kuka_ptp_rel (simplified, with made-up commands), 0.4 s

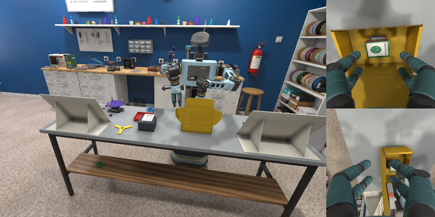R joints 99 12 -91 34 105 -98 -156, 617 -147 234, -8 17 -98, -100 0 8, 35, tips 19 -26 131, 19 25 131, -19 25 131, -19 -25 131. L joints 78 10 -75 73 75 -97 -34, 519 7 129, 0 -1 -100, 7 100 -1, 73, tips 18 44 131, 19 -45 131, -19 -45 131, -19 45 131. Torso joints 640. Base. Camera 1589 -95 637, -90 -14 -42, -16 99 2

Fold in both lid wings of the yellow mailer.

R: PTP_REL {A1 -0.02, A2 0.14, A3 0.02, A4 0.11, A5 0.01, A6 0.02, A7 -0.03}
R: GRIP(35.1)
L: PTP_REL {A1 2.85, A2 13.72, A3 5.75, A4 8.72, A5 6.59, A6 -3.74, A7 -34.09}
L: GRIP(41.3)
L: SET_thumb({thumb_x 0.0, thumb_y -10.6, thumb_z 0.0})
L: SET_index({index_x 0.0, index_y 11.8, index_z 0.1})
L: SET_middle({middle_x 0.0, middle_y 12.3, middle_z 0.1})
L: SET_ring({ring_x 0.0, ring_y -12.3, ring_z 0.1})
